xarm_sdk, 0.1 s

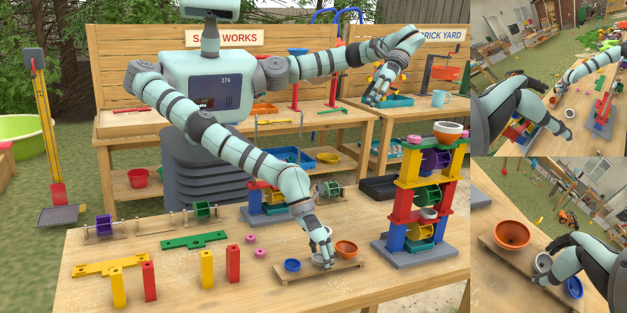R 663 93 38, 1 17 -99, 100 -5 0, 52, tips 13 7 104, 17 72 106, 4 72 105. L 476 334 381, -27 -42 -87, -84 54 0, 81, tips 13 10 103, 18 -89 104, 3 -90 105. Base. Camera 1275 -373 594, -87 34 -37, 36 93 1
right.set_servo_cartesian([663.4, 92.6, 38.5, -179.9, -9.9, 87.1])
right.set_gripper_position(550)
right.move_thumb(12.6, 6.8, 104.3)
right.move_index(17.4, 71.6, 105.6)
right.move_middle(3.7, 71.5, 105.4)
left.set_servo_cartesian([475.8, 333.7, 380.9, -179.9, -30.0, -122.9])
left.set_gripper_position(850)
left.move_thumb(12.8, 10.3, 103.3)
left.move_index(17.8, -89.0, 104.3)
left.move_middle(3.4, -89.5, 105.2)
base.move(0.0, 0.0, 0.0)

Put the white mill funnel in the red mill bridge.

right.set_servo_cartesian([663.4, 92.6, 38.4, -179.9, -9.9, 87.1])
right.set_gripper_position(444)
right.move_thumb(12.6, 12.7, 104.3)
right.move_index(17.4, 67.6, 105.7)
right.move_middle(3.7, 66.3, 105.4)
left.set_servo_cartesian([476.0, 333.5, 380.9, -179.9, -30.0, -122.9])
base.move(0.2, -0.1, 0.0)
